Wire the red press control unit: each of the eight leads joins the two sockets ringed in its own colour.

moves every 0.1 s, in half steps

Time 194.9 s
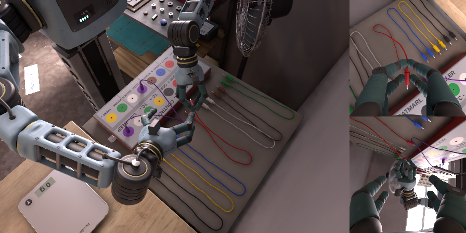C559 R493633322530550581405516526085t519449631i519550631m481550631r481450631e408594311 L508659350512587452402501478000t519505631i519492631m481487631r481511631e528595448

R496552517 L453462495468572482500
R501582534 L460464496471562485500
R504600552 L468472498476550486500
R511588563 L480482499483532492500
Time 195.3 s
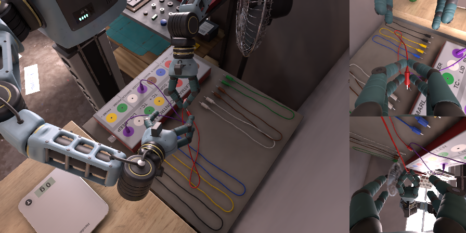C559 R493644326530550581405515526085t519449631i519550631m481550631r481450631e408599311 L500652348497575434403513519000t519505631i519492631m481487631r481511631e529595454

R516564564
R512534546
L498500503500502500500
hold
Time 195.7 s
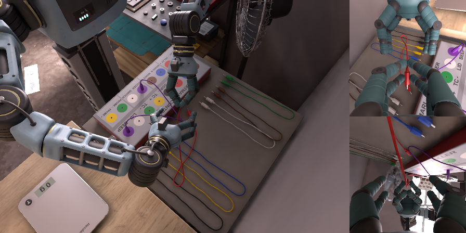C559 R495652334530550581405516526085t519449631i519550631m481550631r481450631e408602312 L499651348493573432405515526000t519505631i519492631m481487631r481511631e529595456

R499500504
hold
L499498502
R504506514t500511500i500489500m500489500r500511500
